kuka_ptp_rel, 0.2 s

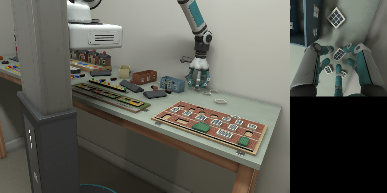R joints 7 63 77 0 40 23, 679 -78 885, 0 0 -100, 87 -50 0, 51, tips 0 -34 147, 32 -10 147, 20 27 147, -19 27 146, -32 -11 146. Torso joints 829. Base. Camera -315 -819 1244, 61 71 -35, 77 -63 6

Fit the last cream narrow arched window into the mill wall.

PTP_REL {A1 0.12, A2 0.08, A3 -0.17, A4 0.00, A5 0.08, A6 -0.12}
